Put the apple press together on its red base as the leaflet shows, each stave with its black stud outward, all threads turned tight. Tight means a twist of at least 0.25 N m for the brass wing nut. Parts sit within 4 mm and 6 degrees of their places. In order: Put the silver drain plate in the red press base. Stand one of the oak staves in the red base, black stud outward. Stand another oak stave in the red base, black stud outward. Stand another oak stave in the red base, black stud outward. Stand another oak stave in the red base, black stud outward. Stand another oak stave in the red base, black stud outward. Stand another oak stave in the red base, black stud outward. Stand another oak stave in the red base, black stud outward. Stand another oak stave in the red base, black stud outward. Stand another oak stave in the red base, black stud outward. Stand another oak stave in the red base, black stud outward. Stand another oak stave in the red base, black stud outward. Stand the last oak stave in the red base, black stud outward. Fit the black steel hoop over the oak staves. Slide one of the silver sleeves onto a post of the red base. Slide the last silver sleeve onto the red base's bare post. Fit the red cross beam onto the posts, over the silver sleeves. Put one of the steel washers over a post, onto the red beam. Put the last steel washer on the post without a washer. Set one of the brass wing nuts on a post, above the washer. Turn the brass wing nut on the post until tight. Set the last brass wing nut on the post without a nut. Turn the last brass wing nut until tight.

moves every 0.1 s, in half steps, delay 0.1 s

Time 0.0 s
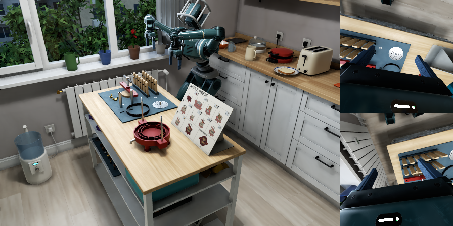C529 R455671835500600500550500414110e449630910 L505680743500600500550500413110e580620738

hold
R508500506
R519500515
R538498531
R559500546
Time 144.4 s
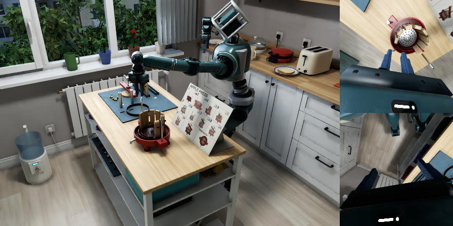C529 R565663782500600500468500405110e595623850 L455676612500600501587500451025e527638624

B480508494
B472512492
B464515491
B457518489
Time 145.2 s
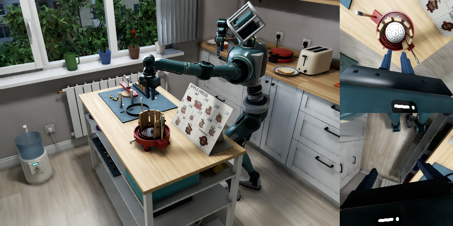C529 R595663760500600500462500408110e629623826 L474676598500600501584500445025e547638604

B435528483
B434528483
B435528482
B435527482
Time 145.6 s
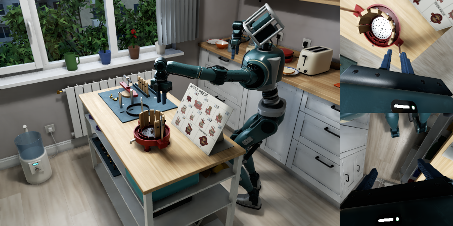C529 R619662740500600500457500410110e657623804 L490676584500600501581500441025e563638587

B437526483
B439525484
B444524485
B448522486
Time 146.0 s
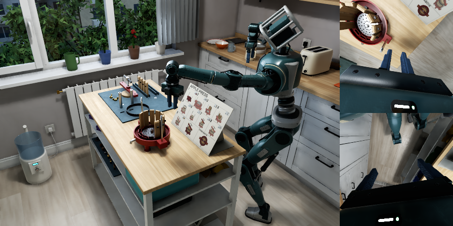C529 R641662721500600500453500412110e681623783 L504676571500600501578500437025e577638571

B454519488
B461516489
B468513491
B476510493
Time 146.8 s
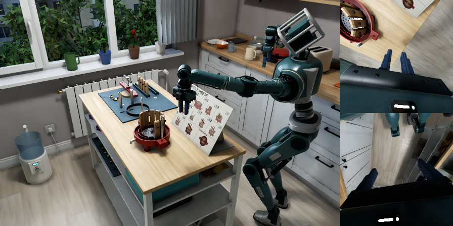C529 R658662703500600500449500414110e701623764 L515676560500600501575500434025e588638556

B490505485
B485508477
B480510470
B475513463
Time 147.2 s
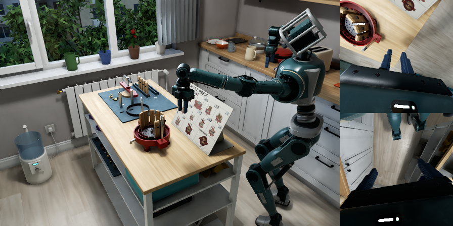C529 R665662700500600500444500417110e712623757 L513676566500600501571500429025e586638557

B471515456
B467518449
B464520443
B460522438
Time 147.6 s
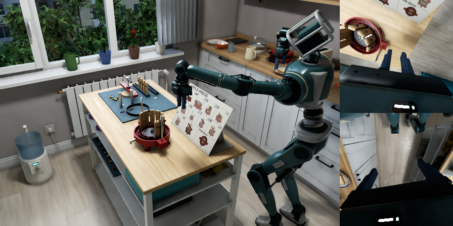C529 R682663690500600500432500426110e736623740 L512676579501600501560500420025e582638560

B457523434
B455525429
B453527425
B450529421
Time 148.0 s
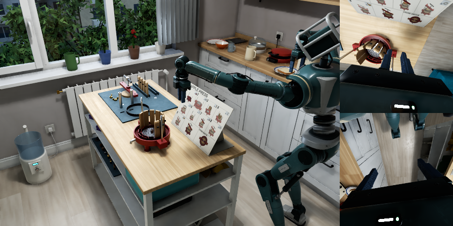C529 R703663671500600500418500442110e766623709 L513676598501600501542500409025e578638565

B449530419
B447530417
B447531415
B446531414
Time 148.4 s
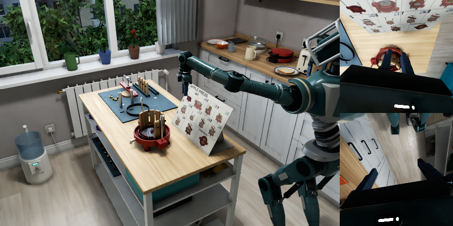C529 R721663644500600500407500464110e792623665 L520676620501600500518500402025e575638572

B446531415
B446531415
B447531416
B448530418
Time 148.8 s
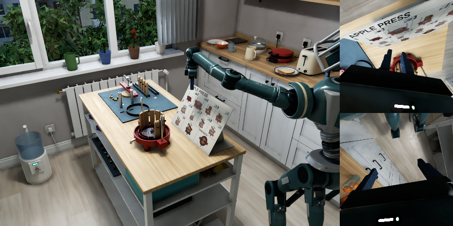C529 R733662613500600500401500488110e807623615 L532676639501600500493500400025e573638579

B449529420
B451528423
B454526428
B457524431
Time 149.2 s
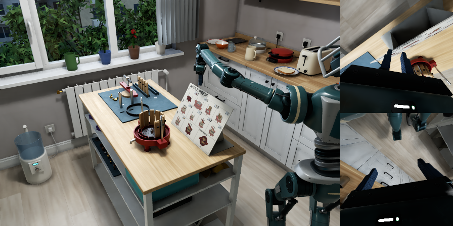C529 R736662583500600500401500511110e809623568 L547676654501600500471500404025e573638586

B460522436
B463520442
B466519448
B470516454
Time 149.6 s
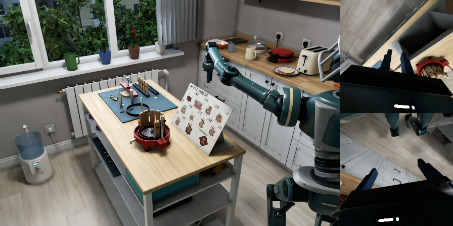C529 R734662559500600500404500528110e803623532 L560676663501600500454500411025e574638592

B474513460
B479511466
B484509474
B488506482
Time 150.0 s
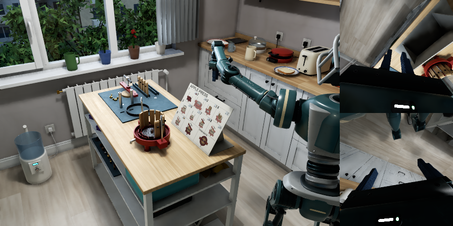C529 R731662546500600500408500538110e797623512 L569676667501600500445500416025e576638595

B493503490
B496502496
B495503498
B489507498
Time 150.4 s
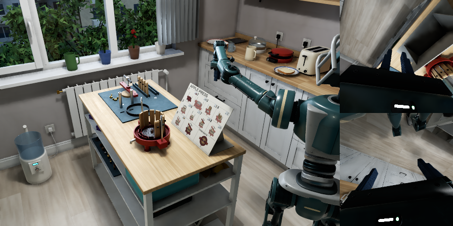C529 R730663543500600500408500540110e795623508 L570676668501600500444500417025e575638595

B480512497
B472517495
B465521493
B459525492
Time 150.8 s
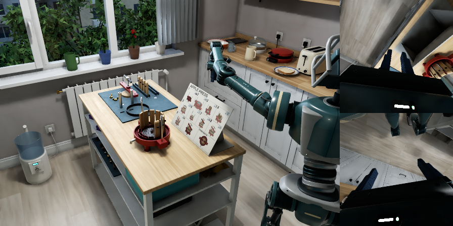C529 R720663535500600500409500541110e785623499 L562676662501600500443500418025e566638589

B454528492
B449531491
B446533490
B443535489
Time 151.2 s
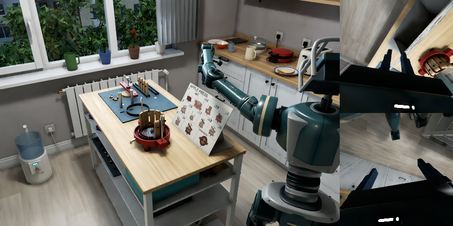C529 R701663520500600500410500544110e764623482 L545676651501600500440500420025e548638578

B441537489
B439538489
B438538489
B440537489
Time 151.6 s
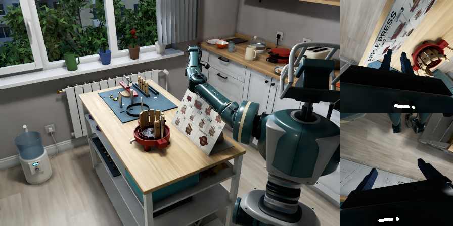C529 R676662502500600500411500547110e738623462 L525676638501600500438500422025e525638565

B442536489
B445534489
B448531490
B453529491
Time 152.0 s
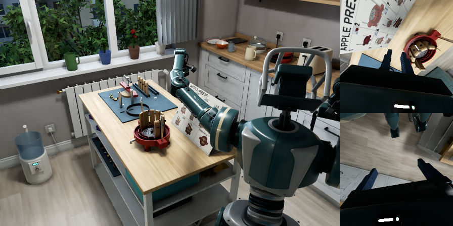C529 R652662487500600500413500549110e714623445 L506676627501600500435501424025e504638554

B458526492
B464522493
B471517495
B477513496
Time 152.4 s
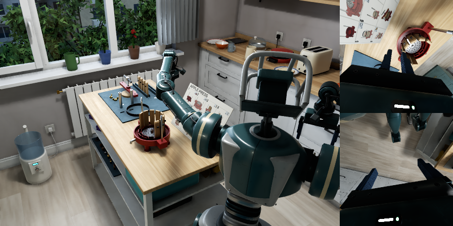C529 R637662476500600500414500551110e697623433 L493676620501600500434501425025e490638547

B485509497
B493505499
B496502498
B492503493
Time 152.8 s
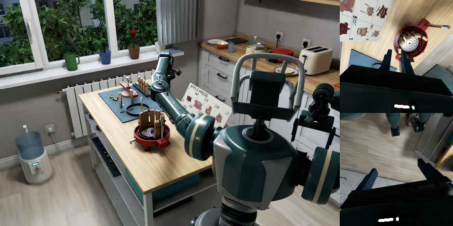C529 R633663474500600500414500552110e692623430 L490676618501600500433500426025e486638545

B484505486
B476508480
B468511474
B462514468
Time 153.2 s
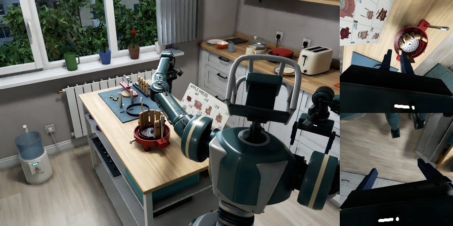C529 R627663464500600500417500556110e684623417 L493676616501600500429500429025e484638544

B455517462
B450519457
B445521453
B442522449
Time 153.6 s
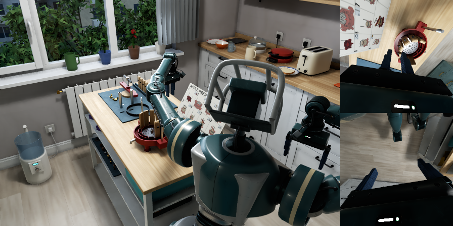C529 R611663443500600500425500566110e662623390 L497676611501600499421500439025e480638540

B438523446
B436525444
B434526443
B433526442
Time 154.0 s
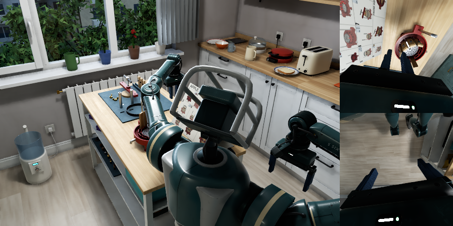C529 R588662419500600500437500578110e629623358 L502676603501600499412500452025e474638536

B432526441
B432526441
B434526443
B437525446
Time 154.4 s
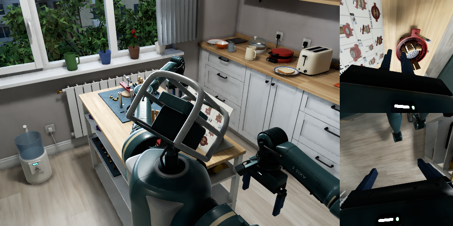C529 R558662399500600500451500587110e589623331 L506676595501600499405500468025e466638534

B440523448
B445521452
B449519456
B455517461
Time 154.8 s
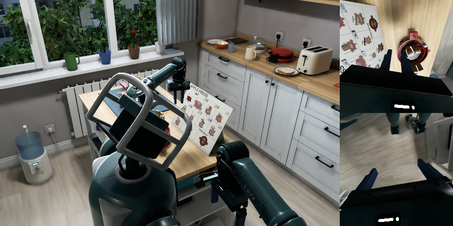C529 R531662386500600500464500593110e552623315 L508676587501600499402500482025e460638532

B460514466
B467512471
B474509477
B481507483
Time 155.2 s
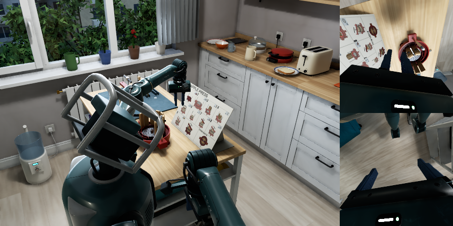C529 R514662380500600500473500596110e528623307 L508676582501600499400500491025e456638532

B489504491
B495502496
B496502496
B492505491
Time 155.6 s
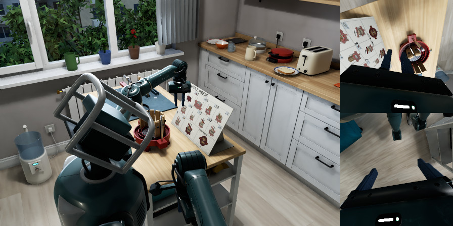C529 R510663379500600500475500597110e523623306 L509676582500600499400500493025e455638532

B486510485
B481515480
B476519474
B471523468
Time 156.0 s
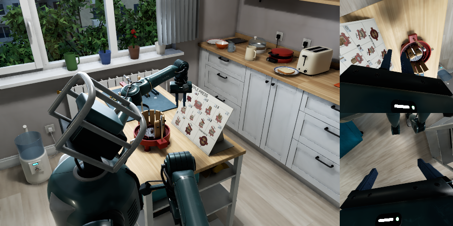C529 R501663379500600500480500598110e509623305 L511676581500600499400500499025e454638535

B466526463
B463530460
B460532456
B457535452
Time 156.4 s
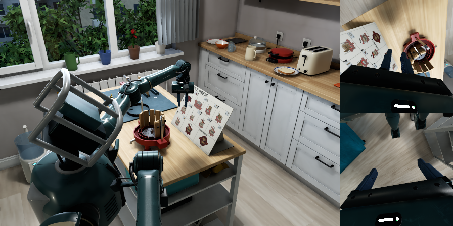C529 R480663380500600500492500600110e479623306 L514676580500600499401500511025e452638541

B454537450
B452539447
B451540445
B450542444
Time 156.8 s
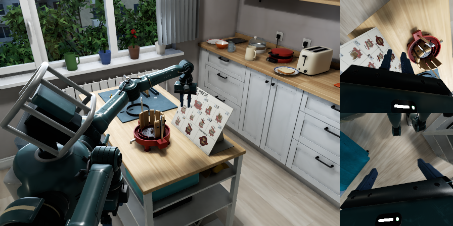C529 R453662386500600500508500600110e441623313 L518676579500600499403500526025e451638549

B449542444
B449542443
B450541444
B451541445
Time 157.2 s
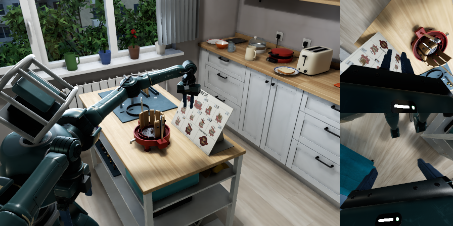C529 R426662397500600500524500597110e402623328 L522676576500600499409500542025e451638559

B452539447
B455537449
B457535452
B460533455
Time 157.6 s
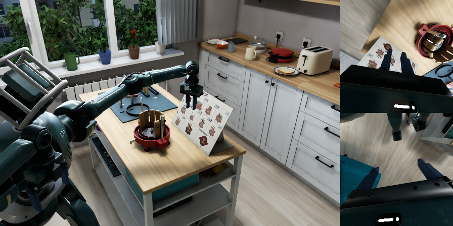C529 R403662411500600500539500592110e369623346 L525676573500600499417500555025e453638567

B463529460
B467526464
B472522469
B476519473
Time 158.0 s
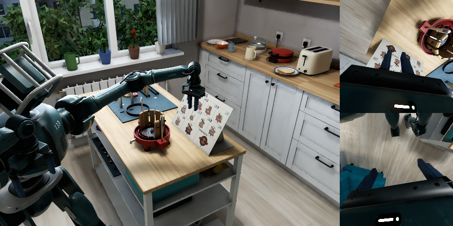C529 R388662424500600500549500587110e347623362 L527676571500600499423500564025e454638573

B481515479
B486511485
B491506491
hold
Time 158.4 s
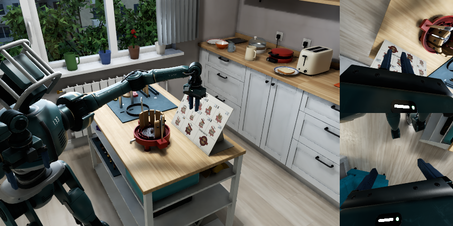C529 R382662430500600500553500585110e338623370 L528676570500600499426500568025e455638575

hold
hold
hold
hold
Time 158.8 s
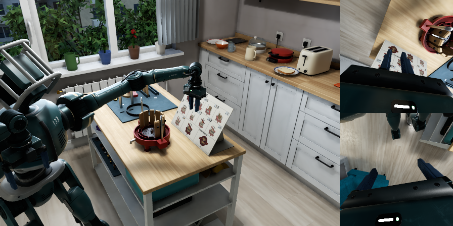C529 R382662429500600500553500585110e337623370 L528676570500600499426500568025e455638575

hold
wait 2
B499502501
B496505503
B492509504
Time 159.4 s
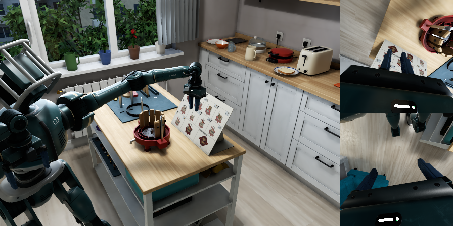C529 R382663430500600500553500585110e338623371 L528676572500600499426500567025e455638577

B489512506
B486516508
B483520510
B480523511
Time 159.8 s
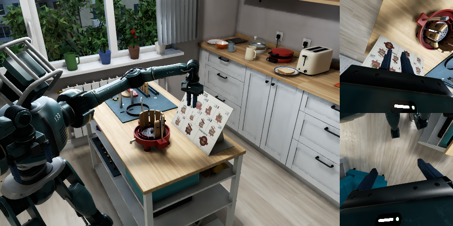C529 R382663440500600500551500586110e339623380 L524676584500600499425500566025e452638588

B477525512
B475528513
B473531515
B471533516
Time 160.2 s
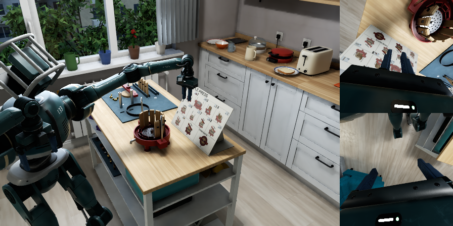C529 R381663457500600500547500588110e341623395 L518676606500600499422500563025e445638607

B469534517
B467536518
B466537519
B466538519
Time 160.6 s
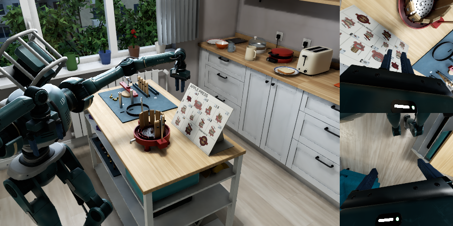C529 R380663479500600500542500591110e343623415 L508676636500600499419500559025e436638632

B466539519
B465540519
B465539519
B465538519
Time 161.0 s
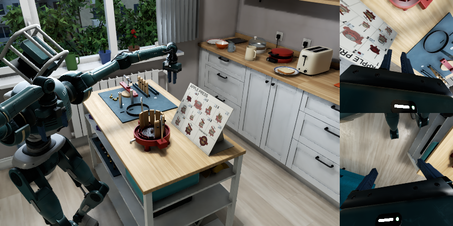C529 R377662503500600500537500593110e344623436 L496676667500600499416501554025e424638659

B466537519
B467537518
B469535517
B471533516
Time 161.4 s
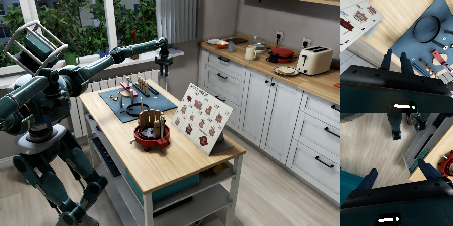C529 R373662525500600500532500595110e343623457 L483676695500600499413501549025e411638683

B473531515
B475529514
B477526513
B479523511
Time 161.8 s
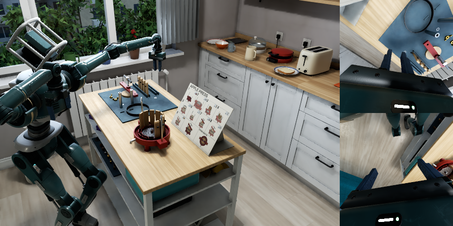C529 R369662542500600500528500596110e342623473 L472676717500600499411501546025e401638702

B482520510
B485517508
B488513507
B492510505
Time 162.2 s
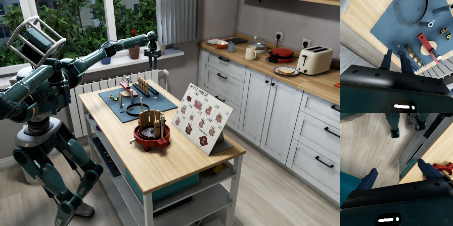C529 R366662553500600500526500597110e341623483 L465676730500600499410501543025e394638713

B495506503
hold
hold
hold
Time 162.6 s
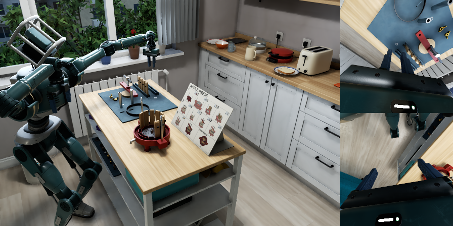C529 R365662555500600500525500597110e341623485 L463676732500600499410501543025e392638716

L495506512502494499500
L487514527504486499500
L476524546507476496500
L467530561511470495500
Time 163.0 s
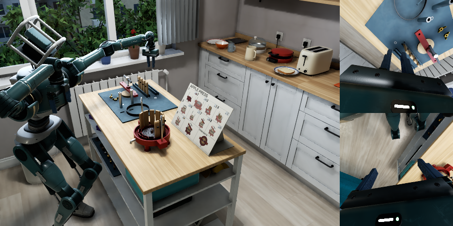C529 R366663554500600500525500597110e341623485 L460679737501600502406500534025e389640719

L463534568513466496500
L462534571513464496500
L462534571514462498500
L460536571515462500500
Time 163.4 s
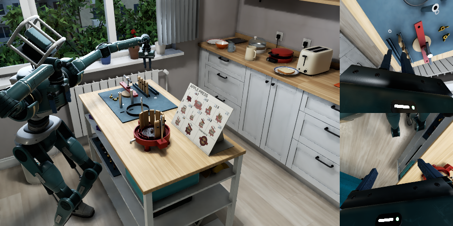C529 R365662554500600500525500597110e341623485 L452686752501599512400500508025e381645726

L462536571513464501500
L462536571513464501500
L459534570513464501500
L459534570513464503500
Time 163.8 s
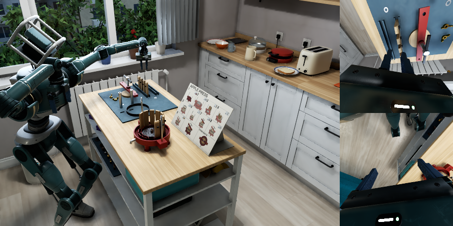C529 R365662554500600500525500597110e341623485 L443694767496598521402500481025e377649728

L459536570514464504500
L461536567514464504500
L463536560512466505500
L468538550509472504500
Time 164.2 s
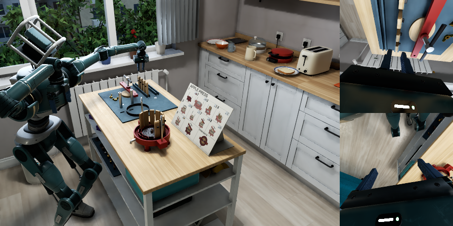C529 R365662555500600500525500597110e341623485 L435701781486595528410500456025e378651728

L477544538505482503500
L483548530502492501500
L492542517
L495532505
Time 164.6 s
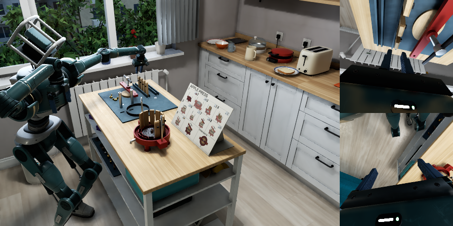C529 R366662555500600500525500597110e341623485 L431710788482594529414500448025e381653726

L500516500
L500506500
hold
hold
L500510500
